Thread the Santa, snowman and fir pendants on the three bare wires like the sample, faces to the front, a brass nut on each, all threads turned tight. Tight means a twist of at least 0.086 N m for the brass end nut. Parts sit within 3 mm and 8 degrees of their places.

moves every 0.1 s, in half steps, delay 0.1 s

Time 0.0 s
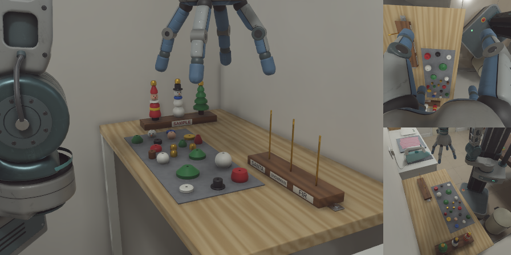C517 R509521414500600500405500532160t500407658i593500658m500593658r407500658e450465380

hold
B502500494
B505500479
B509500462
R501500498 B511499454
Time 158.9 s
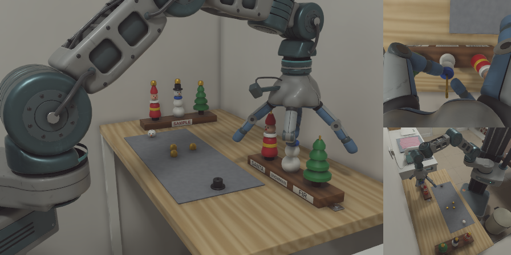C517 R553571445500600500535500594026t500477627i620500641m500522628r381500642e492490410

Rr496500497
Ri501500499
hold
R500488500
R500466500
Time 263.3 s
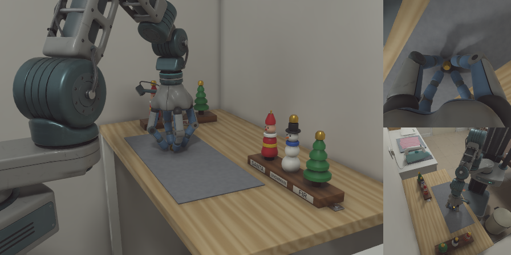C517 R487584494500600500595500532030t500476657i524500657m500524657r476500657e462475443

Rt500505500i495500500m500495500r504500500
Rt500505500i495500500m500495500r504500500
Rt500505500i495500500m500495500r504500500
Rt500505500i495500500m500495500r504500500
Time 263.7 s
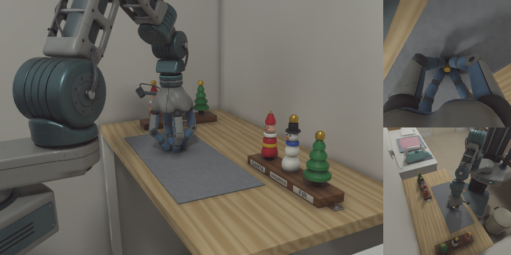C517 R487585494500600500595500532017t500482658i518500658m500519658r481500657e462476443

R500502500t500500499i500500499m500500499r505500500
R500502500t500503498i495500497m500495497r503500498
Rt500506497i491500495m500491495r507500496
Rm500491496
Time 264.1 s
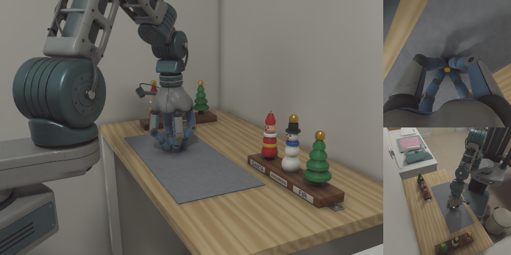C517 R487585494500600500595500532016t500483657i517500657m500518657r483500658e462476443

R500498500t500505498i493500497m500493497r505500497
R500482500
R505462497500496500500r506500497
R526446488500478500500
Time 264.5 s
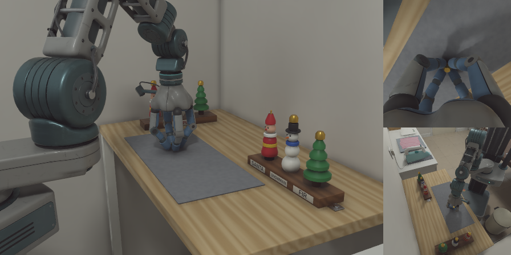C517 R487583494500600500595500532014t500484657i517500657m500517657r483500657e462475443

R550444475500456500500
R564446468500432500500i492500497m500492497
R568450465498414500500
R564454468498406500500
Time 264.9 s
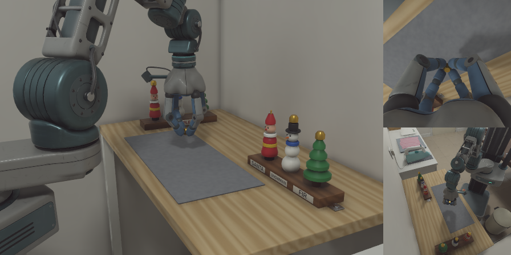C517 R498571489500600500576500565014t500484657i516500657m500517657r483500657e463473435

R560460469500404500500
R559464471500404500500
R557464472500404498500
R555466472500404498500
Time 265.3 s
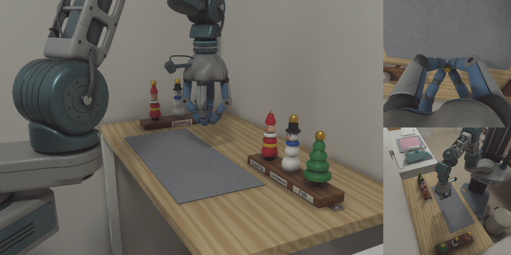C517 R510563482500600500517500599014t500484657i516500658m500517658r483500657e468473429

R553468473500404500500
R557470472500404500500
R559470471500404498500
R559468471500404498500
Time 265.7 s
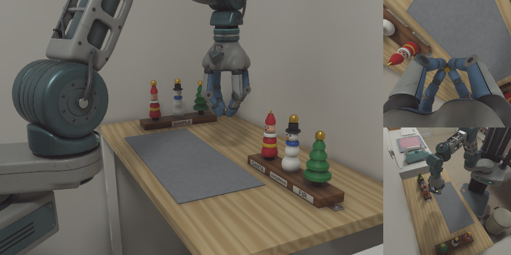C517 R521557477500600500458500591014t500484657i516500658m500517658r483500657e473475425

R560468469500406500500e534520486
R566470467500410500500e538522487
R568472465500414500500e537522491
R559480471500430498500e534522496
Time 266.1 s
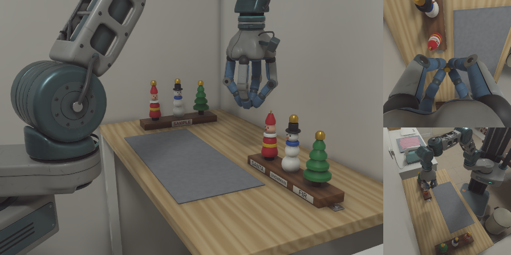C517 R534550470500600500410500544014t500484657i516500658m500517658r483500657e480478422

R550492475500448498500e528522497
R535502481500470500500e520514499
R520510489500486500500
R510508498
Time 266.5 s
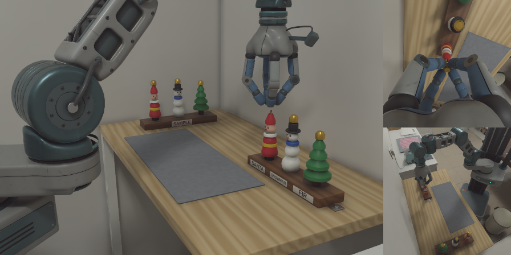C517 R544548464500600500400500506014t500484657i516500658m500517658r483500657e486482422

hold
R500500500
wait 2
R498502500
R498506500
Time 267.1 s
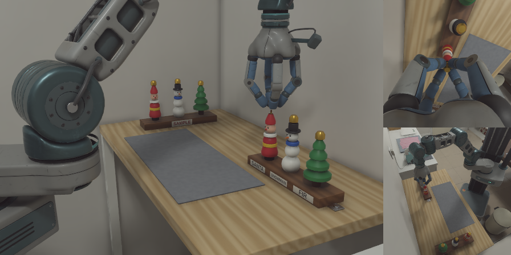C517 R545549463500600500400500504014t500484657i516500658m500517658r483500657e486483422

R498510500
R500512500
R500514500
R500514498500508500500
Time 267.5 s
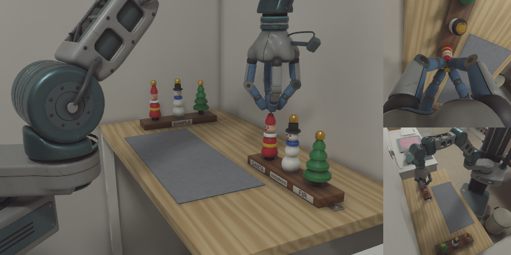C517 R545551463500600500400500504014t500484657i516500658m500517658r483500657e486483421

R498510500500544500500
R498504500500586500500
R498504500500608500500
R498502500500612500500
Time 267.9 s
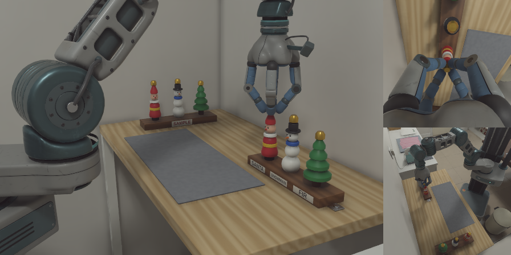C517 R545552463500600500406500534014t500484657i516500658m500517657r483500657e486482422

R498504500500612500500
R500504500500612502500
R500502500500612502500e501500504
R500502500500612500500
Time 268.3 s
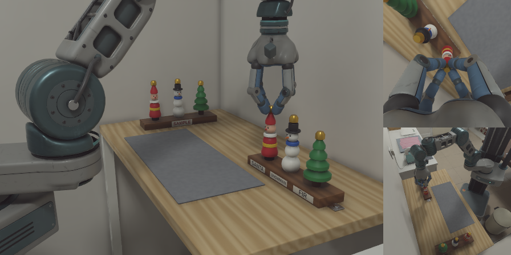C517 R545552463500600500459500591014t500484657i516500658m500517657r483500657e485481423

R500504500500612500500
R500504500500612500500
R500502500500612502500
R500502500500612502500
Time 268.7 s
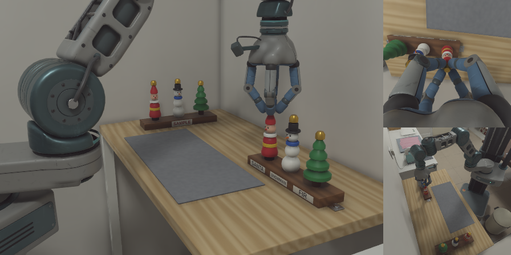C517 R545552463501600500537500593014t500484657i516500658m500517657r483500657e484480425

R500502500500612500500
R500502500500612500500
R500502500500614500500e498500507
R500502500500612500500
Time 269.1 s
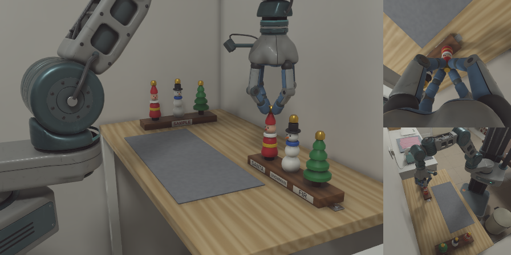C517 R545552463500600500593500537014t500484657i516500658m500517658r483500657e483479427

R500502500500612500500
R500502500500612500500
R500502500500610500500
R500502500500610500500
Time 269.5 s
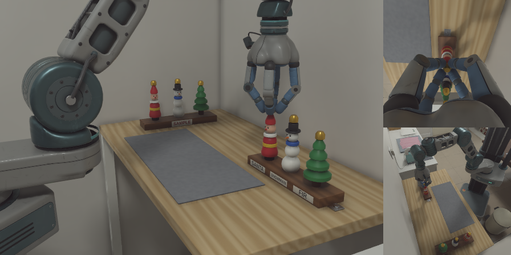C517 R545552463500600500595500467014t500484657i516500658m500517658r483500657e482479429

R500502500500612500500
R500502498500612500500
R498502499500610500500
R498502500500610500500
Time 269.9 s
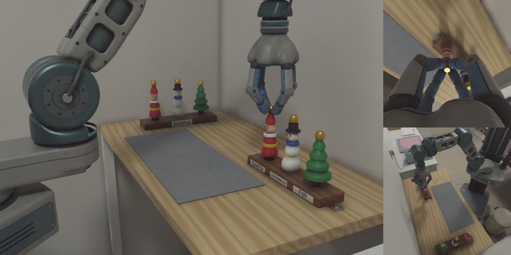C517 R545552463500600500533500405014t500484657i516500658m500517657r483500657e481479432

R498502500500612500500e497500505
R498502500500604500500t500504498i493500497m500494497r504500498
R498502499500566500500t500501499i498500499m500498499r501500499
R498502500500526500500t500499500i501500500m500501500r499500500
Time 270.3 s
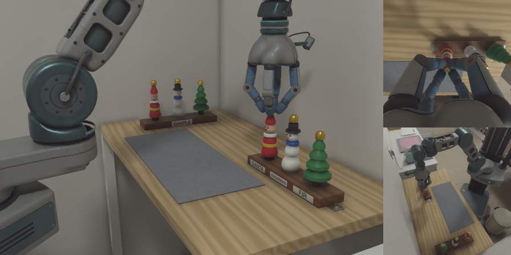C517 R545552463500600500456500410014t500484657i516500658m500517657r483500657e480479433

Rt500497500i503500500m500504500r497500500
Rt500495500i505500500m500505500r495500500
Rt500494500i506500500m500505500r494500501
Rt500496500i504500500r497500501
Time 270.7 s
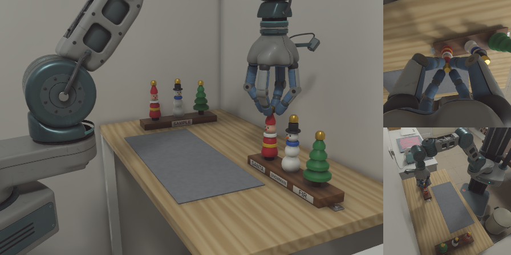C517 R545553463500600500446500416021t500480657i520500658m500520657r480500657e480479433

Rt500499500
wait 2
R500502500
R500504500500492500500
R500504500500456500500
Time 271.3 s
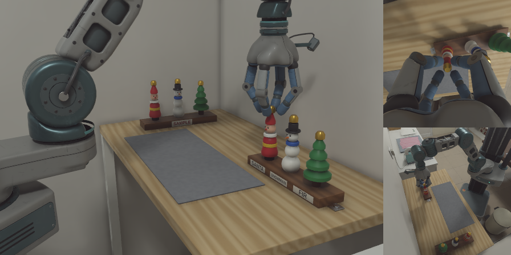C517 R545553464500600500446500416027t500477657i523500658m500523658r477500658e480479433

R500502500500416500500
R500500498500396500500
R500500498500392500500
R500500500500390500500
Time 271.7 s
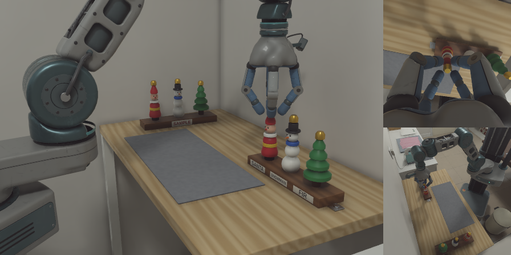C517 R545553463500600500493500400027t500477657i523500658m500523658r477500658e480479432

R500500500500390500500
R500500500500392500500
R500500500498392500500
R500500500498392500500
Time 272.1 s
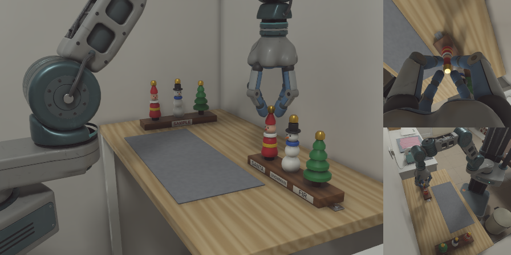C517 R545553463500600500567500425027t500477657i523500658m500523658r477500658e481479430

R500500500500390500500
R500500500500390502500
R500500500500392500500e511504485
R500500500500392500500
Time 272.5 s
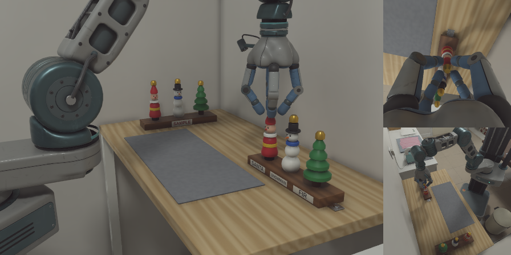C517 R545553463500600500599500485027t500477657i523500658m500523658r477500658e482479428

R500498498500392500500
R500500500500390500500
R500500500500390500500
R500500500500392500500
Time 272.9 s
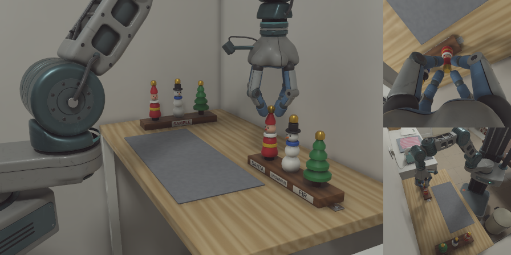C517 R545553463500600500573500568027t500477657i523500658m500523658r477500658e484480426

R500500500500392500500
R500500502500392500500
R500500500500392500500
R500500500500392500500
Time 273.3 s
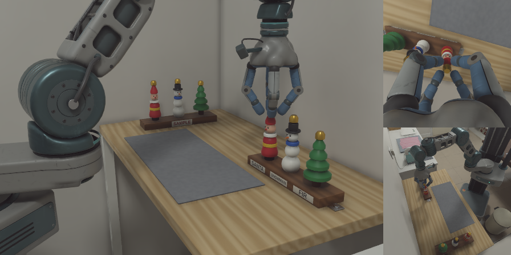C517 R545553463500600500504500600027t500477657i523500658m500523658r477500658e485481424

R500500500500390500500
R500500500500390498500
R498500500500392498500e504508491
R500498500500392500500
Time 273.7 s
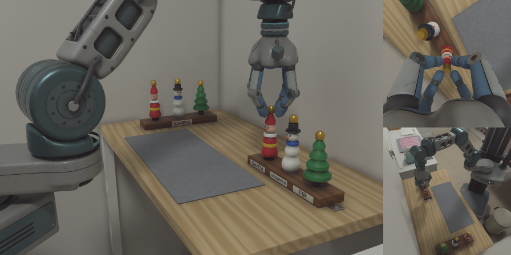C517 R545553463500600500439500579027t500477657i523500658m500523658r477500658e486482423

R501500498500392500500
R500500500500390500500
R498500500500398500500
R500500500500436500500
